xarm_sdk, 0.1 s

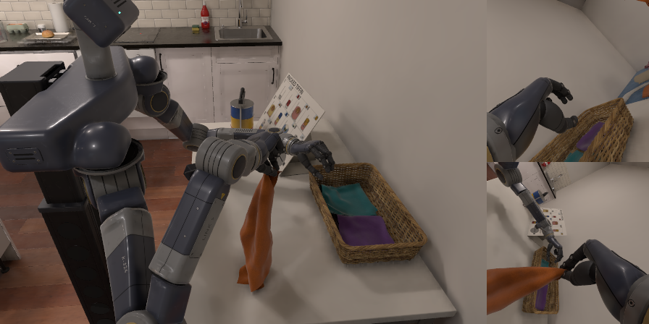R 410 -131 1168, 55 24 -80, 13 92 37, 0, tips 15 38 126, 24 48 125, 8 49 127, -10 43 56, -22 42 51. L 607 62 1012, 50 -71 -50, -29 41 -86, 35, tips 15 -22 124, 24 -72 125, 6 -72 125, -10 -40 66, -21 -39 59. Base. Camera 291 -755 1604, 7 83 -55, 100 -8 0
right.set_servo_cartesian([409.6, -130.8, 1167.8, 155.4, 28.1, 159.5])
right.set_gripper_position(0)
right.move_thumb(14.6, 38.1, 125.6)
right.move_index(23.7, 47.9, 124.9)
right.move_middle(8.4, 49.4, 126.7)
right.move_ring(-9.8, 42.7, 55.8)
right.move_little(-21.9, 41.8, 50.9)
left.set_servo_cartesian([607.1, 61.9, 1011.6, -120.2, -0.2, -144.9])
left.set_gripper_position(309)
left.move_thumb(15.3, -22.0, 124.4)
left.move_index(24.0, -71.7, 125.5)
left.move_middle(6.3, -71.9, 125.4)
left.move_ring(-9.7, -39.9, 66.1)
left.move_little(-20.9, -39.4, 59.5)
base.move(0.0, 0.0, 0.0)

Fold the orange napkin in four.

right.set_servo_cartesian([423.1, -125.2, 1189.3, 155.7, 30.0, 157.9])
right.move_thumb(17.7, 64.2, 115.1)
right.move_index(20.8, 39.7, 121.5)
right.move_middle(4.6, 37.3, 119.7)
right.move_ring(-10.1, 42.6, 55.7)
right.move_little(-21.3, 41.1, 51.2)
left.set_servo_cartesian([607.0, 61.8, 1011.7, -120.2, -0.2, -144.9])
left.move_thumb(15.4, -21.9, 124.3)
left.move_index(23.9, -70.9, 125.4)
left.move_middle(6.2, -71.1, 125.3)
left.move_little(-20.7, -39.4, 59.6)
base.move(0.1, 0.0, 0.0)
